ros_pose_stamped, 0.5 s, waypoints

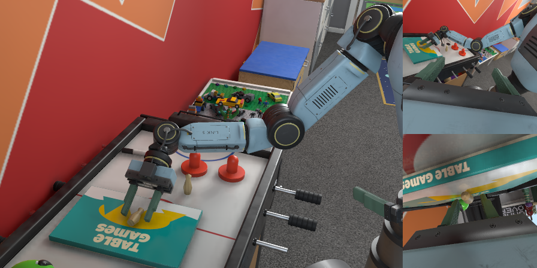R 612 -276 740, 60 62 -51, -72 70 1, 48. L 298 103 999, -5 -97 -25, -99 2 12, 110. Camera 862 499 1416, -40 -77 -49, -90 43 6
right_pose: {position: {x: 0.6118, y: -0.2758, z: 0.7402}, orientation: {x: -0.337, y: 0.800, z: 0.196, w: 0.455}}
right_gripper: {position: 0.0477}
left_pose: {position: {x: 0.2981, y: 0.1034, z: 0.9993}, orientation: {x: 0.578, y: -0.539, z: 0.395, w: 0.468}}
left_gripper: {position: 0.1100}

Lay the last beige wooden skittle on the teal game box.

right_pose: {position: {x: 0.5786, y: -0.2813, z: 0.7733}, orientation: {x: -0.408, y: 0.831, z: 0.133, w: 0.353}}
left_pose: {position: {x: 0.2976, y: 0.1034, z: 0.9994}, orientation: {x: 0.578, y: -0.539, z: 0.395, w: 0.468}}
